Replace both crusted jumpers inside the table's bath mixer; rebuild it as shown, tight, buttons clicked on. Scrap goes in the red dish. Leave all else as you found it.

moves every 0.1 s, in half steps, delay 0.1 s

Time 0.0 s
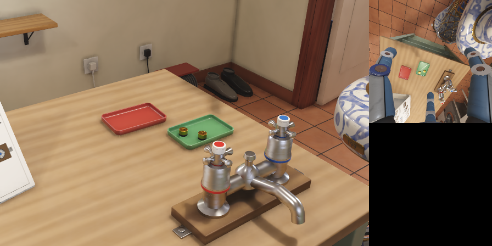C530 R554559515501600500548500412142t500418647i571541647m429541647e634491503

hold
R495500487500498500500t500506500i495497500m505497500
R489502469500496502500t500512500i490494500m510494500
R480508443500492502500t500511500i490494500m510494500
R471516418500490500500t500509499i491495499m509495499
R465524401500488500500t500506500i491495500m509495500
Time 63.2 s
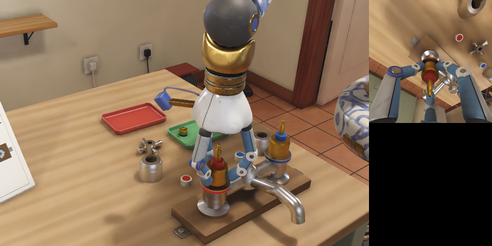C530 R517614413500600500563500578030t500477647i519511646m479512646e561525476

R502500500500526500500t500499500i501501500m499500500
R500500500500550500500t500499500i501501500m498501500
R500500500500574500500t500498500i501502500m498501500
R500498500498594498500t500495500i505503500m495502500
R500500500498608498500i505503500
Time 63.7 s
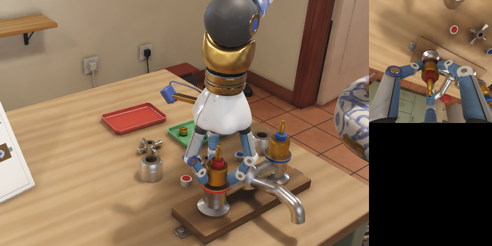C530 R517614413500600500590500544036t500474647i521513647m477514646e563523473

R500500500500614500500m498501500
R500498500500614500500
R500498500500614500500
R500498500500614498500
R500500500500612498500
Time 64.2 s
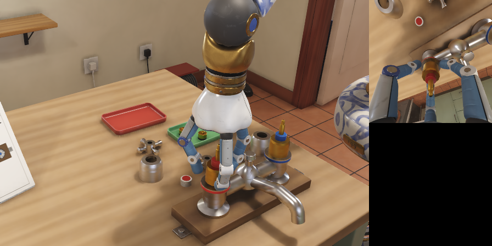C530 R517614413500600500584500446044t500470647i526515647m474515646e568520468

R500500500500614500500
R500500500500612500500
R500498500500612500500
R500498500500614498500
R500500500498614498500
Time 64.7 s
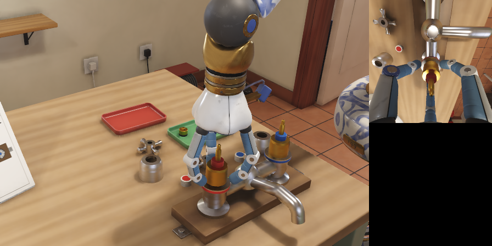C530 R517614413500600500498500400044t500470647i526515647m474515646e573519463

R500500500500614500500
R500500502500614500500
R502500500500612500500
R500500502500612500500
R500500500500612500500
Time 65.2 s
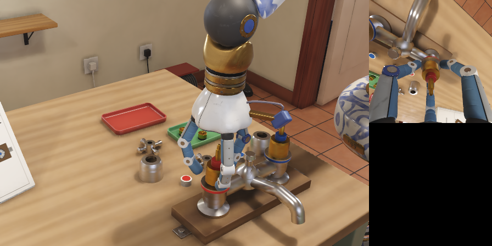C530 R517614413500600500413500450044t500470647i526515647m474515646e577518457

R500500500498614500500
R500500500498614500500
R500498500500614500500
R500500500500612498500
R500500500500612500500
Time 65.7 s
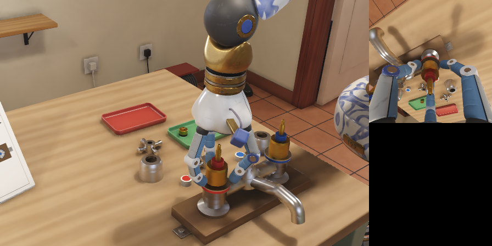C530 R517614413500600500413500549044t500470647i526515647m474515646e581519452

R500500502500612500500
R502498500500612500500
R502500500500614500500
R500500500498614500500e519510472
R500500500498614500500
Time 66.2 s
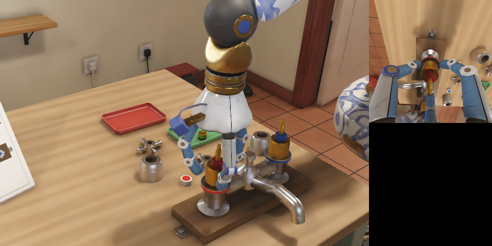C530 R517614413500600500497500600044t500470647i526515647m474515646e585521445

R500500500500612500500
R500500500500604498500
R500500500500592500500
R500500502500572500500
R502500500500550500500
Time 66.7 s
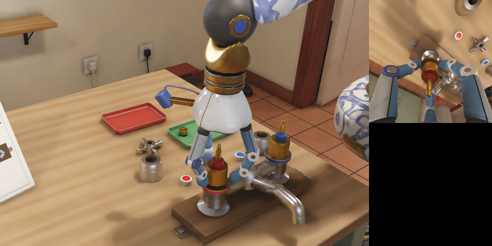C530 R517614413500600500578500563044t500470647i526515647m474515646e589524440

R500498500500526500500
hold
hold
hold
Rt500506500i495497500m504498501
R500500500
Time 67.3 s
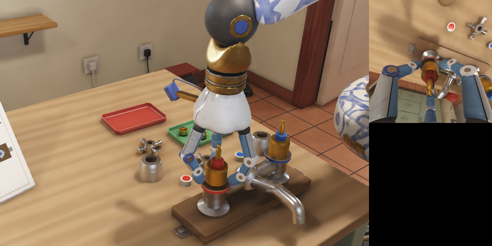C530 R517614413500600500587500549044t500470647i526515647m474515646e589524440

Rt500506500i495497500m504498500
R500500500500498500500t500506500i495497500m505497500
Rt500501500i495497500m505497500
R500500502500496500500i495497499m501499499
R500500500500484500500t500507497i493496497m507496497
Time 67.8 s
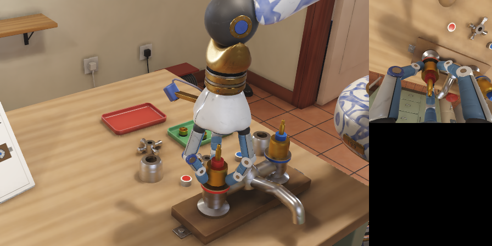C530 R517614413500600500587500550032t500476648i520511647m478512648e589524440

R500500500500466500500t500514494i488493493m514493493
R500500500500444500500t500518492i483489490m520490490
R500498500500424500500t500516493
R500498500502406500500
R502498500502392500500
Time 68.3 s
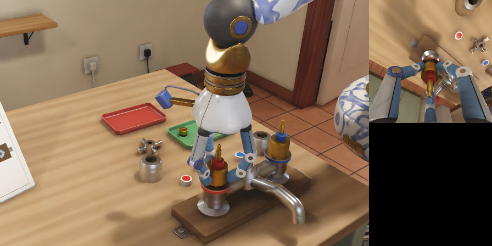C530 R517614413500600500555500584029t500478647i519511646m479512646e587522443

R502498502500388500500
R502498502500386500500
R502498502500386500500
R502496502500388500500
R500496502500386500500
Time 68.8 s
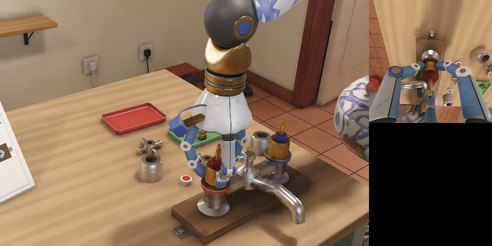C530 R517614412500600500458500591029t500478647i519510646m480512646e583520449

R500498502500386500500
R500496502500386500500
R500496504500386502500
R500496504500388502500
R500496502500388500500m517489491
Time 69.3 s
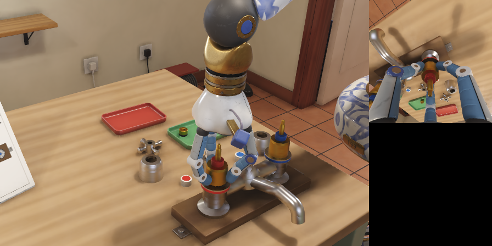C530 R517614412500600500401500510029t500478647i519510646m480512646e579518455

R498496502500386500500
R498496502500386500500
R498496502500386502500
R498496502500386502500
R498496502500388502500
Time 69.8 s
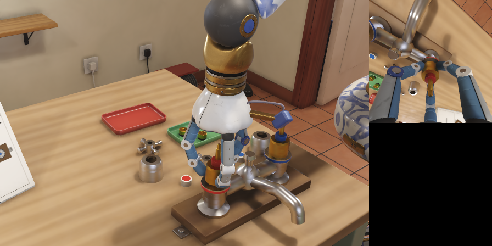C530 R518614412500600500440500420029t500477647i519510646m480512646e575518460

R498496502500388500500
R498496502500386500500
R498496500500386502500
R498496500500386502500
R498496500500386502500
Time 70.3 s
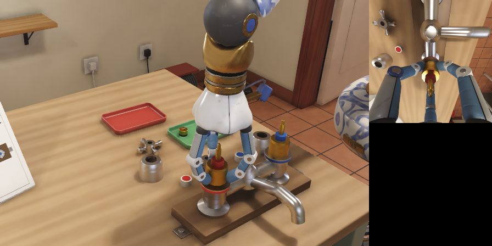C530 R518614412500600500537500407029t500478647i520511646m480512646e570519466

R498496500500386502500
R498496500500386500500
R498496500500388500500
R500496498500388500500
R500496498500396502500
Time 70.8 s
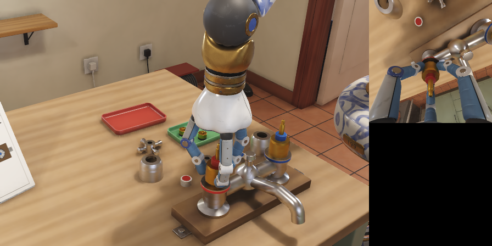C530 R517614413500600500599500484029t500478647i519511647m480512646e565521471

R500496500498408500500
R500498500498428500500i481490490m516487491
R500500500500450500500
R502500500500472500500
R500498500500490500500
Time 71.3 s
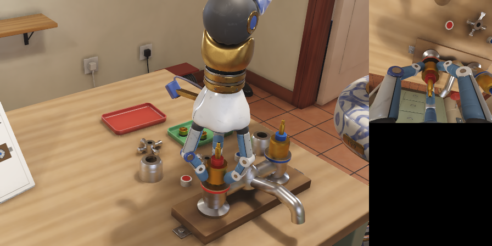C530 R517613412500600500587500548029t500478647i519511646m479512646e563523474

R500498500
hold
hold
R502490500
R500478500
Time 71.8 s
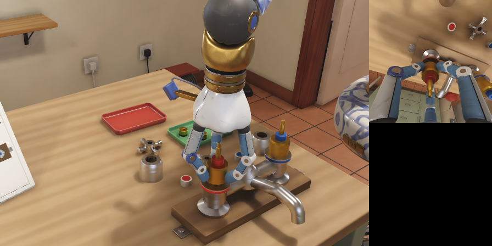C530 R517613412500600500587500550029t500478647i519511646m479512646e563523474

R498460502500502500500
R492450503500510500500i483489491m517489491
R470468513500532500500
R449498522500556500500
R432532529500576500500
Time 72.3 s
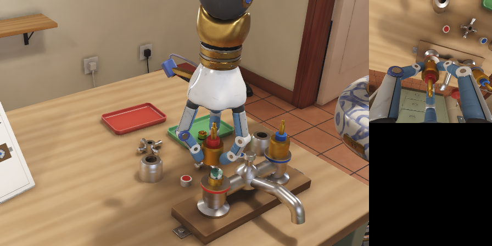C530 R511606415500600500595500530029t500478647i519511646m479512646e563522474

R432556529500586500500
R435572527500590500500
R443578526500588500500
R458576519500578500500
R470572513500562502500
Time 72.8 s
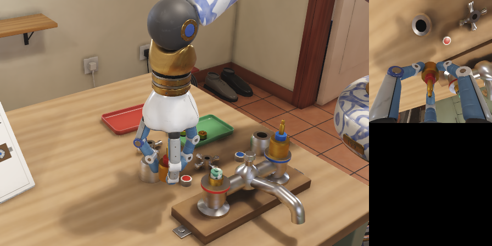C530 R496624421501600500589499455029t500478647i519511646m479512646e556536470

R483558506500536502500
R494542503500514502500
R500524500
R502512500
R500504500
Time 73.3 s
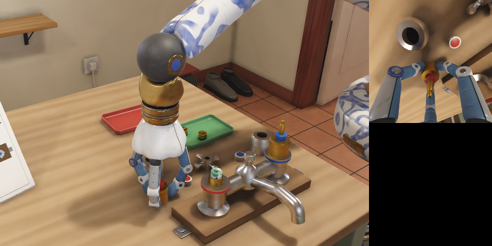C530 R494634422500600500581500441029t500478647i519511646m479512646e554541468

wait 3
Rt500508497i491494496m509494496
Rt500499500i499500500m501500500
R502500500500498500500i501500500m499500500
R502496500t500499500i501501500m499501500
R500478500t500499500i502501500m499501500
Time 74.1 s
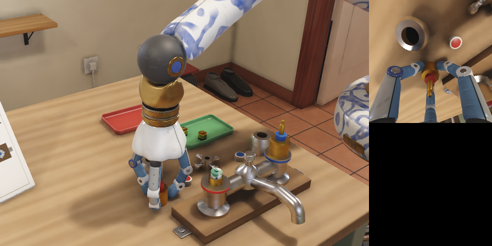C530 R494634422500600500581500442033t500476647i520512647m478513647e554541468

R500458500t500498500i502501500m498501500
R504442502500508500500t500491499i507504499m493504499
R508436503500520500500i507504500m494503500
R516442504500552500500t500494500m496502500
R524454505500584498500
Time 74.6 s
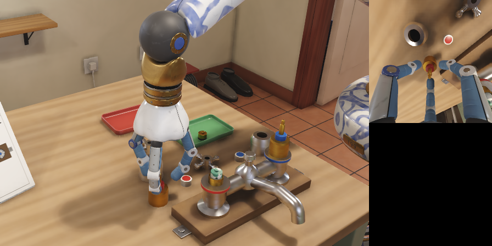C530 R495622422500600500575500433048t500468646i527516647m472516647e558533470

R529462507500602498500
R533464510500610498500
R537466510498612498500
R537468510498614498500
R537470510500614498500
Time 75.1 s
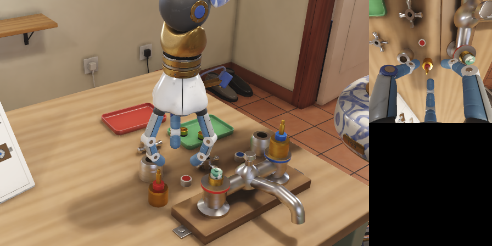C530 R503612425500600499489499401050t500467647i529516647m472516647e568520468

R539472510500612498500
R541474511500612498500
R541474511500612498500
R541474511500614498500
R543476511500614498500
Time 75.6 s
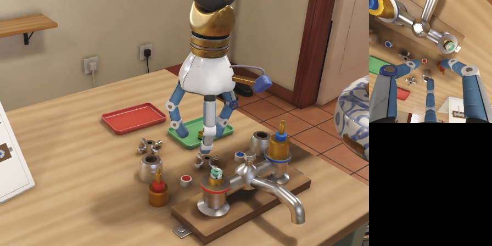C530 R514605427500600500409500458050t500467647i529516647m472516647e580511467

R543478511500612498500
R543478511500612498500
R543478511500614498500
R545480511500614498500
R545484511500612500500
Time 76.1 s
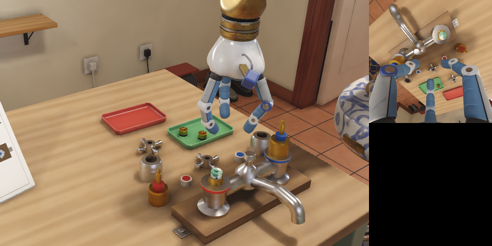C530 R525599430500600500417500556050t500467647i529516647m472516647e592503466

R545484513500612500500
R547486513500612498500
R547490513500614498500
R547494511500614498500
R547498511500614498500
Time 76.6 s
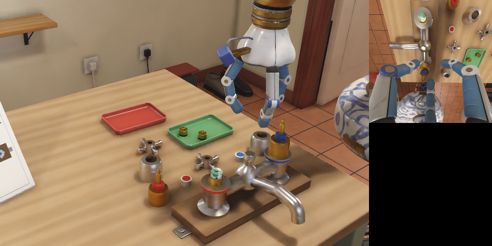C530 R537596434500600500504500600050t500467647i529516647m472516647e604498469

R541506511500612498500
R535516510500610498500
R525524507500592500500
R518534504500568498500e520510462
R508556501500538498500e518526430
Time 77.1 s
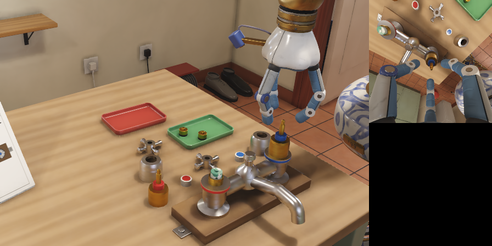C530 R546600436500600500582501557050t500467647i529516647m472516647e610497467

R502574498500514500500e509536421
R498568502e497532439
R498546502e492520467
R500526502e493508487
Re496502498
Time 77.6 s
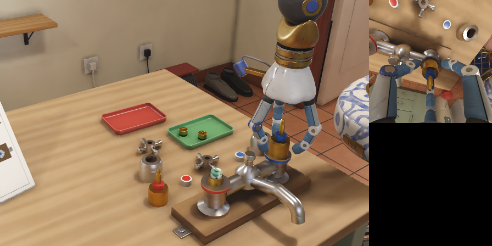C530 R547614436500600500588500548050t500467647i529516647m472516647e610504454

hold
hold
hold
R500500498t500506500i495497500m505498500
hold
R500500500500498500500t500506500i495497500m505497500
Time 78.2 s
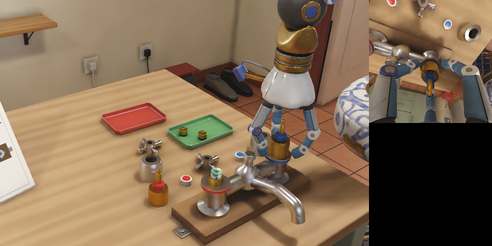C530 R547615436500600500588500548045t500470647i527515647m474515647e610504454

Rt500506500i495497500m505497500
R502500500t500505500i495497500m505497500
R502500500500498500500t500506500i495497500m505497500
Rt500501500i495497500m501499500
R500500500t500506497i493496497m506496497
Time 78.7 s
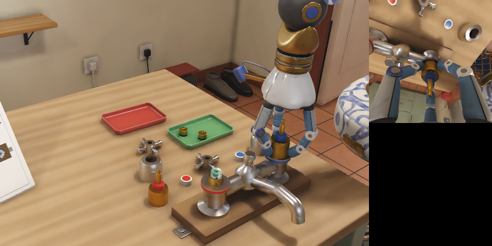C530 R547615436500600500587500549032t500476648i521512647m479512647e610504454

Rt500514493i484491491m517490491
R500500500500496500500t500522489i475486484m526486484
R500498500500488500500t500523489i474485483m527485483
R500498500500480500500
R500498500500474500500i476484484m527486484
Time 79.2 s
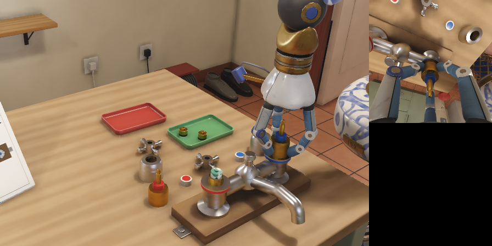C530 R547615436500600500583500556029t500478646i518512646m479510646e609503454

R502498500500468500500i477483484
R502498498500462502500t500521490i478481485m529489484
R502498498500454502500
R502498498502444500500
R502498498502434500500i480480485m530491484
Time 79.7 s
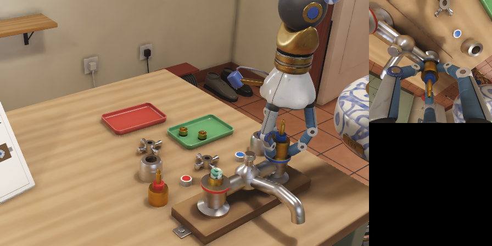C530 R547615436500600500558500582029t500477646i517513646m479509646e608502457

R502498500500424500500
R502498500500414500500
R500498500500402500500i474485484m524485485
R498498500500394500500
R498498500500390500500i472486483
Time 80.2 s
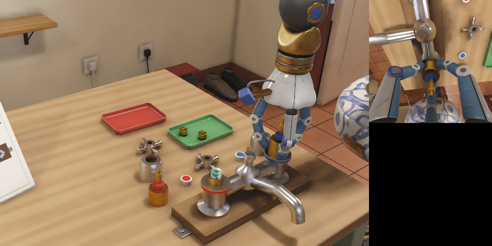C530 R547615436500600500481500598029t500478646i521510646m483513646e604501462

R498496500500390502500
R500498500500388502500
R500498500500388500500
R500498500500388500500
R500498500500388500500m523484485
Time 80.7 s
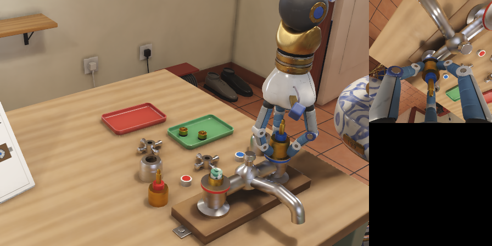C530 R547615436500600500407500536028t500478646i521510646m482512646e601500467

R500496500500390500500
R500498500500390500500
R500498500500388502500
R500498500500388502500
R500498500502388500500
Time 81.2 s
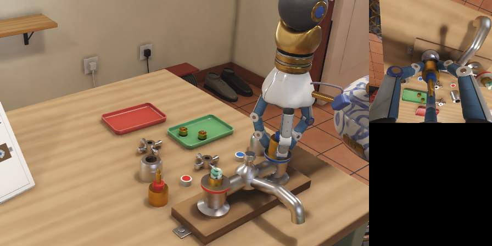C530 R547615436500600500420500441028t500478646i520511646m482512646e598499472

R502498500502388500500
R502498500500388500500
R502498500500390500500
R502498500500390500500
R502498500500388500500i473485483m524483485
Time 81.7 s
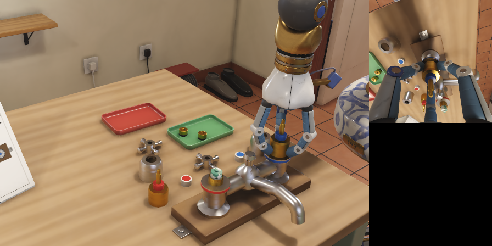C530 R547615436500600500507500400028t500478646i520511646m481512646e594499475

R502498502500388500500
R500498502500390502500
R500498502500388502500
R500498502500388500500
R500498500502390500500
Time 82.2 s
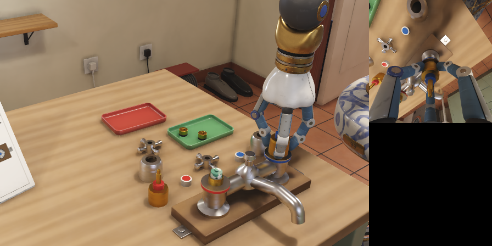C530 R547615436500600500588500453028t500478646i519512646m480511646e591499480

R500498500500390500500e493502511
R500498500500388500500i475484484m526485484
R500498500500390500500
R500498502500396502500
R500498502500408502500
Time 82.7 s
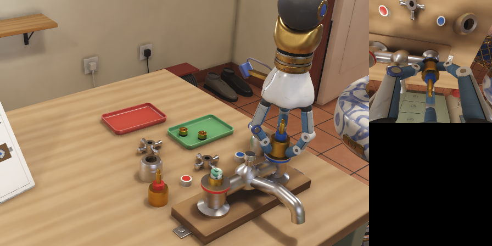C530 R547615436500600500588500547029t500478646i519511646m480511646e588500483

R500498502500430500500e479506526
R500498500500454500500e475508529
R500498502500476500500
R500498500500490500500e488504515
Re491504511
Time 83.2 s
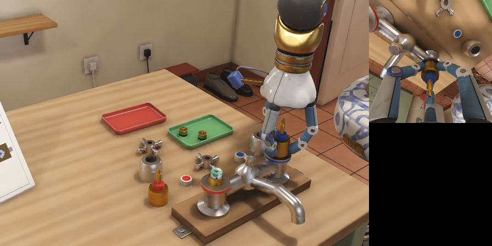C530 R547615436500600500564500577028t500478646i519511646m481511646e584502489

R500498502500500500500
hold
hold
Rt500511495i487491493m514492493e495502507
Rt500501500i499500500m501500500
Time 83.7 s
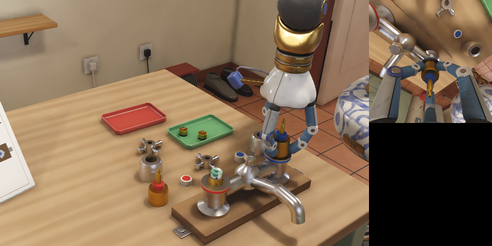C530 R547615436500600500564500577029t500477646i519511646m480511646e583502490

Rt500499500i501501500m499500500e493504509
R500498500500504500500t500499500i501501500m499501500
R500500500500514500500t500499499i501501499m499501499e491506509
R502500500500526500500t500498500i502501500m499501500e491504509
R500500500500550500500t500494500i505503500m495503500
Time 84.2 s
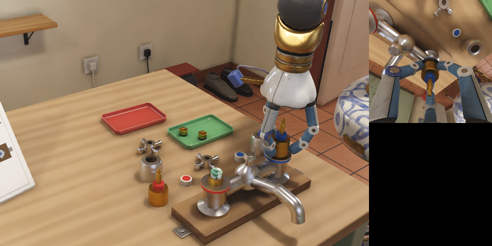C530 R547615436500600500571500571035t500474646i521512646m478513646e581503492

R500500500500574500500
R500500498500596500500t500497500
R500498500500606500500i502501500m499501500
R500498500500612500500
R500498500500614500500
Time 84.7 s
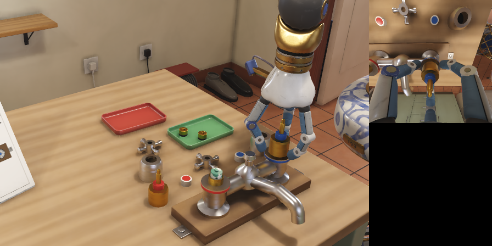C530 R547615436500600500600500494045t500469647i526515647m474515647e585501487

R500500500498614500500
R500500500498614498500
R500500500500612498500
R500498500500614498500
R502498500500612500500
